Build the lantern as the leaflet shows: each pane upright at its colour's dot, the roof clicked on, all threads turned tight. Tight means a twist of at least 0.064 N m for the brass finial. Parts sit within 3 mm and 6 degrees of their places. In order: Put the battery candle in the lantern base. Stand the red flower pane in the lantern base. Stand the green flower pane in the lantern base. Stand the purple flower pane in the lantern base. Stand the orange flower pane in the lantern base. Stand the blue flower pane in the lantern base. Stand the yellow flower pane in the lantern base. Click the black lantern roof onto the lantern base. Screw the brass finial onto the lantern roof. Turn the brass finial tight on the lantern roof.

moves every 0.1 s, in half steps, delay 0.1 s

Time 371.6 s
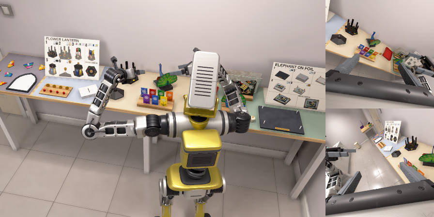C543 R527732579415543531544525586110e613766581 L472730567538551577590460482110e424762495

hold
R512510502499500497500
R532524504498498492494
R558540507495496488500
R580556508493496483493
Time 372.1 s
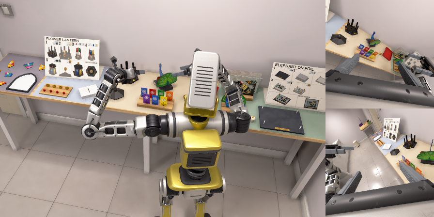C543 R532735580417547529544524587104e616767580 L472730567538551577590460482110e424762495

R593564510494496478500
R594566511494494478496
R594568511492494477500e568540467
R594568511492494477496e580526457
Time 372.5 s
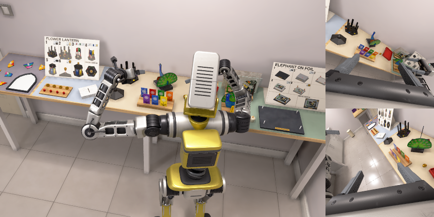C543 R551749582423560524544522587096e631775575 L472730567539551577590460482110e424762495

R594566511494494478500e592512448
R594564511494496478497e588508443
R595564509495496477500e577508442
R596564512495494477496e579496434
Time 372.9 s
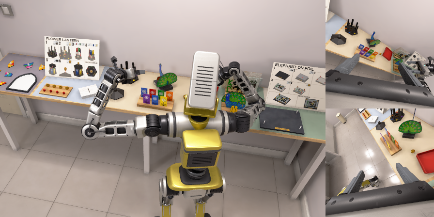C543 R572763584433572518544519588089e650780565 L473730567539551577590460482110e424762495

R596564512494494478500e578488429
R597564510494496478496
R597566510495496477500
R596564512495496477496
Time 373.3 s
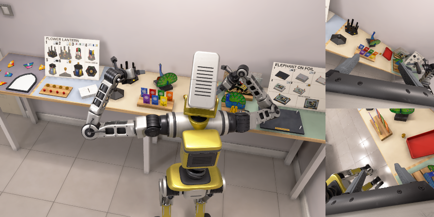C543 R593777587446583512543515589081e666779550 L473730567539551577590460482110e424762495

R596564512495496477500
R596564512495494477497
R596564512496494477500
R597562510496496477496
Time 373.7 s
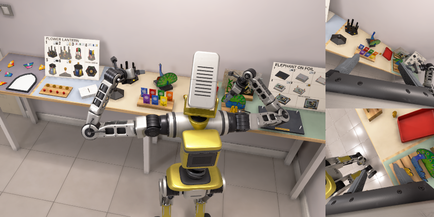C543 R614791589460591507542512590074e674777537 L472730567539551577590460482110e424762495

R597562510497496476500
R596564512497496476496
R596564512496494477500
R596562512496494477496
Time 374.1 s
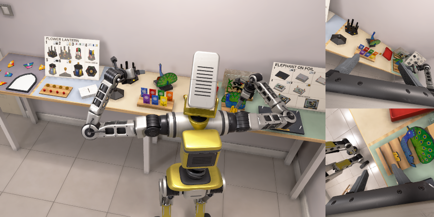C543 R635805592476597503540507591066e679772528 L472730567539551577590460482110e424762495

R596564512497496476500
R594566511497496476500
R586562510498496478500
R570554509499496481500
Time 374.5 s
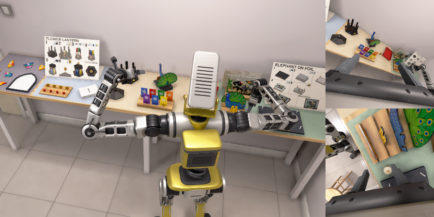C543 R656819594492600500538503593062e680771525 L472730567538551577590460482110e424762495

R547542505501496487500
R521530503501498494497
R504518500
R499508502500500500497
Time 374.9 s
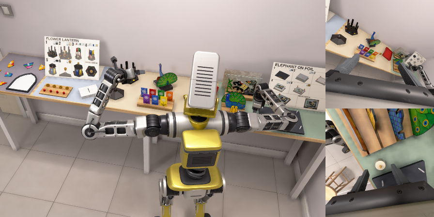C543 R664828595500600500536500593059e680772525 L472730567538551577590460482110e424762495

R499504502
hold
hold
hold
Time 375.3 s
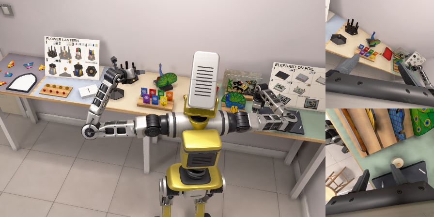C543 R664829595500600500536500593059e680773525 L472730567538551577590460482110e424762495

hold
R507494516500496500500
R518488533500488500500
R527484551500482500500
R530484558500478500500
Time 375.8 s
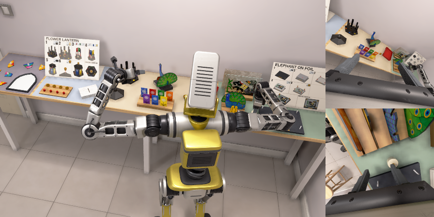C543 R667827600500600500530500595059e678775528 L472730567538551577590460482110e424762495

R522494547500482500500
R514508528501488498500
R508514514501494498500
R504512505
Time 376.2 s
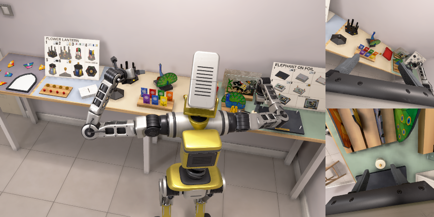C543 R671827609500600500519500598059e673779537 L472730567538551577590460482110e424762495

R500508500
hold
R500502500
hold
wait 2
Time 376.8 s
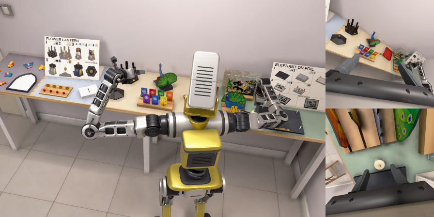C543 R671828609500600500519500598059e673780537 L472730567538551577590460482110e424762495

R500520500
R501538498
R501548498
R500542500
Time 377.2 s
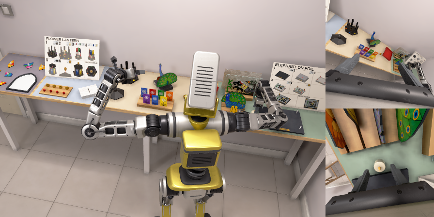C543 R671833609500600500519500598059e673781537 L472730567538551577590460482110e424762495

R500526500
R500508500
hold
R500500500500500500460
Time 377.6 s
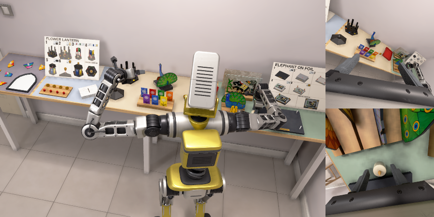C543 R671838609500600500519500598059e672783537 L472730567538551577590460482110e424762495

R500500500500500500460
R500500500500500500460
R500500500500500500490
R500500500500500500490
R500500500500500500490
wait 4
R500474500
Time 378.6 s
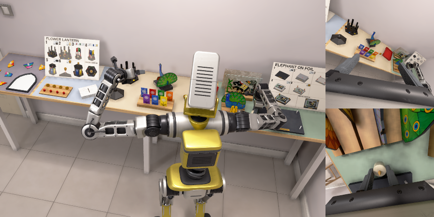C543 R671838609500600500519500598033e672783537 L472730567538551577590460482110e424762495

R498446504
R489420517
R475408529
R461408542
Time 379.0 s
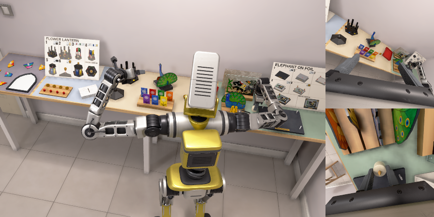C543 R669825611500600500519500598033e672780538 L473730566538551577590460482110e424762495

R449416547
R437430541e472472555
R428442522e485464535
R432456483e513460498
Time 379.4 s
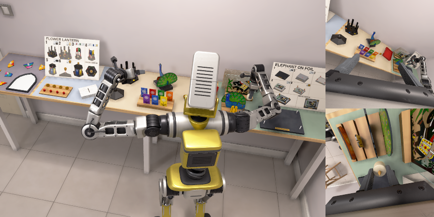C543 R657808620500600500519500598033e666775550 L472730567538551577590460482110e424762495

R441468445e535460465
R454474413e545468443
R462474404e542478436
R468472421e528484454
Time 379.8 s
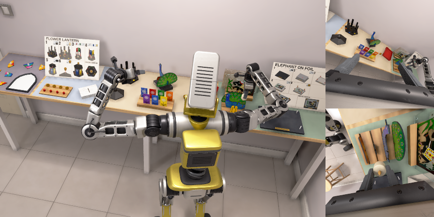C543 R646801607501600501519499598033e672767545 L473730567538551577590460482110e424762495

R474472447e513488475
R485482473e504494493
R496494491e501498498
Re500500500
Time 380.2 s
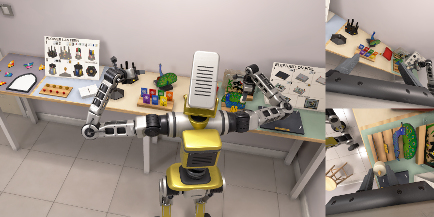C543 R641796597500600500519500598033e676765539 L472730566538551577590460482110e424762495

hold
L500498500
R500490500e500488500 L500490500e500490500
R500474500e500472500 L500476500e500476500
R500460500e500458500 L500460500e500460500
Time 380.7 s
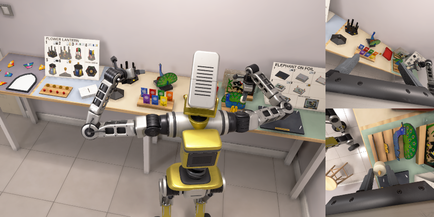C543 R641795597500600500519500598033e676764539 L472729567538551577590460482110e424761495

R500450500e500454500 L500450500e500450500
R502446501e499452502 L500446500e500446500
R500450500e499454502 L500450500e500450500
R500460500e500456500 L500460500e500460500
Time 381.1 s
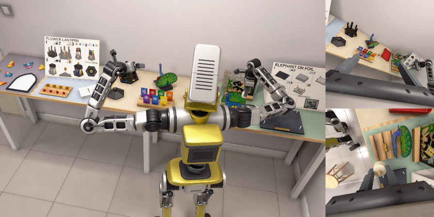C543 R641785597500600500519500598033e676754539 L472719567538551577590460482110e424751495

R500474500e501464498 L500474500e500474500
R500488500
L500498500
hold
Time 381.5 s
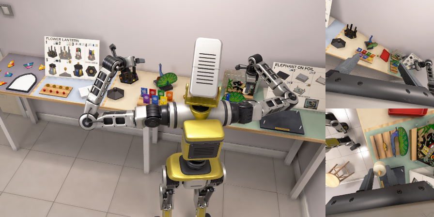C543 R641779597500600500519500598033e676747538 L472713567538551577590460482110e424745495

hold
hold
hold
B500500503
B500500509
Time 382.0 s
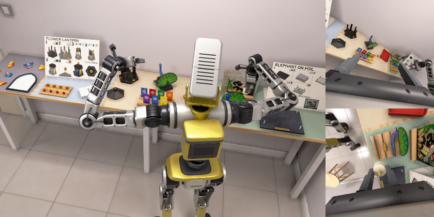C543 R641779597500600500519500598033e676747538 L472713567538551577590460482110e424745495

B500500514
B500500519
B500500524
L498500499 B500500530
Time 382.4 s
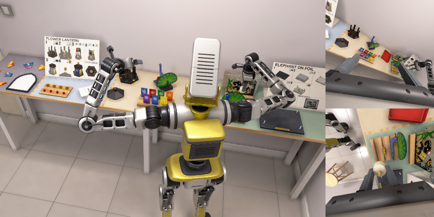C543 R636779601500600500514500599033e674747543 L469713563535551579591460486110e424745490

R499500502 B500500535
B500500539
B500500544
B500500548
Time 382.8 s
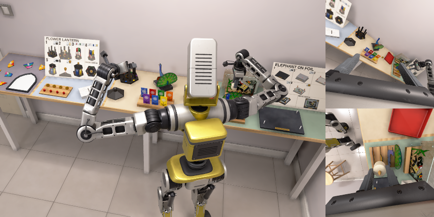C543 R623779610500600500503500600033e668747555 L461713553526551582592460496110e425745476

R498500499 B500500553
B500500557
R498500499500498500500 B500500561
B500500564
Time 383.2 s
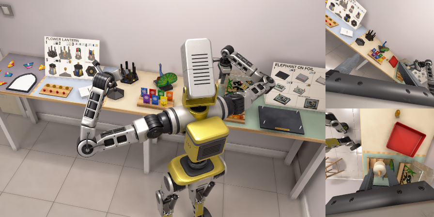C543 R602779619500600500486500599033e656747572 L452713536512551585591460511110e428745456

L501500498 B500500568
B500500571
B500500574
B500500577
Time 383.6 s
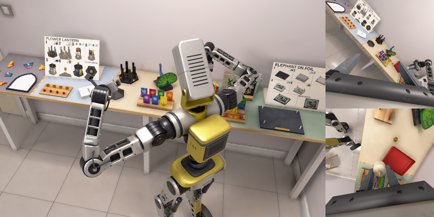C543 R574779626500600500466500594033e637748591 L445713514494551586587460530110e438745431

B500500579
L498500499 B500500581
B500500583
B500500584
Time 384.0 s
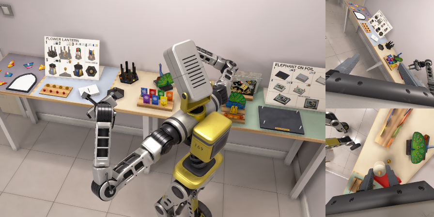C543 R541779627500600500444500583033e611748608 L442713487474551582577460550110e455745405

B500500585
B500500586
B500500587
B500500587
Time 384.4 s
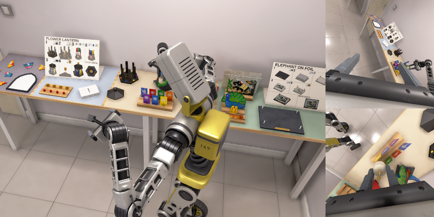C543 R506779619500600500425500566033e579748618 L447713458454551572562460568110e480745382

B500500586
B500500585
B500500585
B500500584
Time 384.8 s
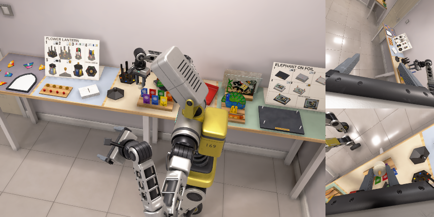C543 R474779602500600500410500544033e544748620 L459713431437551558542460581110e510745367

B500500582
B500500580
B500500578
B500500576
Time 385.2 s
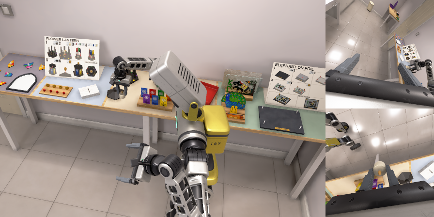C543 R449779579500600500402500521033e512748613 L476713409424551541521460589110e542745359

B500500573
B500500569
B500500566
L499500502 B500500563
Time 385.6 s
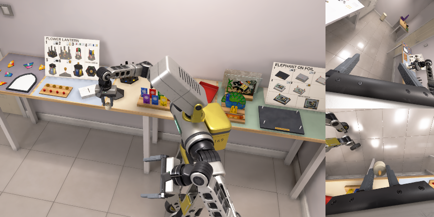C543 R433779554500600500400500499033e486748601 L495713394417551523501460592110e571745360

B500500559
B500500555
B500500551
B500500546
